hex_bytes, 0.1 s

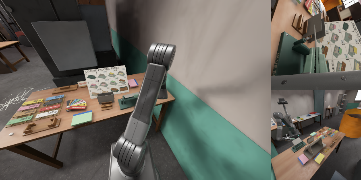R -1 535 561, -94 27 21, -15 -88 45, 1. Base. Camera 690, 0 64 77, 100 0 0

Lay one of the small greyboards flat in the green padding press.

7DE7BF7EF7F18067D2FFF800800800
